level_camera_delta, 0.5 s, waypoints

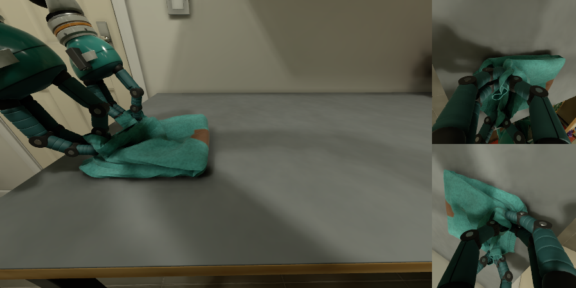R -188 116 198, 36 92 13, -87 38 -31, 0, tips 0 -5 145, 12 10 145, -12 9 147. L -187 115 312, 37 93 -4, 93 -37 0, 0, tips 0 6 145, 12 -7 145, -12 -7 147. Base. Head 0 32. Camera 161, 0 52 85, 100 0 0

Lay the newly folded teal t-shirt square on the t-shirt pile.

R495498499500500504529t500481501i500513502m500514499 L494499500500499504529t500517500i500485501m500484500 B500500500 E499499
